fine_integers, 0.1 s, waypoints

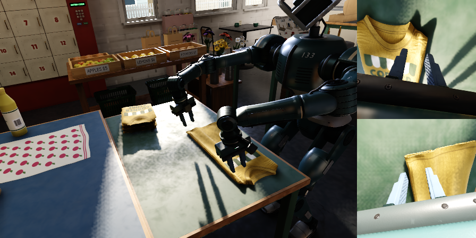R 537 -194 77, -25 -1 -97, -96 -9 25, 34. L 536 179 73, -24 1 -97, 97 -9 -24, 33. Base. Camera 966 688 618, -35 -81 -47, -90 43 -7
53706,-19392,7738,21863,-19908,-2688,3371,53560,17867,7278,-21901,-19897,2618,3345,0,0,0

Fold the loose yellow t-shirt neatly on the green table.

53658,-17157,10738,24107,-18310,-1910,3775,51372,15583,10278,-24182,-18305,1874,3749,37,-32,-3
